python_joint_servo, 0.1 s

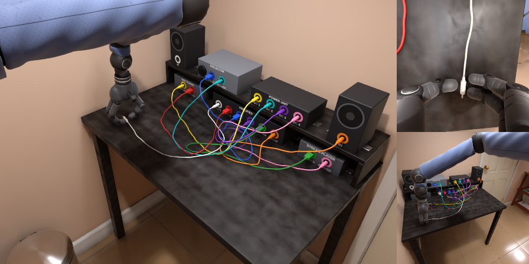R joints 92 61 -119 96 -60 -1 8, 719 -503 11, 4 4 -100, -46 89 2, 19, tips 0 -22 159, 15 20 160, -15 20 160. Torso joints 748. Base. Camera -411 -650 775, 80 -10 -60, -12 -99 1
arm.servo_j([1.610, 1.057, -2.074, 1.683, -1.046, -0.024, 0.138])
arm.gripper.move(0.019)
arm.move_thumb(0.000, -0.022, 0.159)
arm.move_index(0.015, 0.020, 0.160)
arm.move_middle(-0.015, 0.020, 0.160)
torso.move(0.748)
base.move(0.000, 0.000, 0.000)

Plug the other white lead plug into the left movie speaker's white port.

arm.servo_j([1.595, 1.055, -2.073, 1.676, -1.033, -0.030, 0.133])
arm.move_thumb(0.000, -0.022, 0.158)
arm.move_middle(-0.015, 0.019, 0.160)
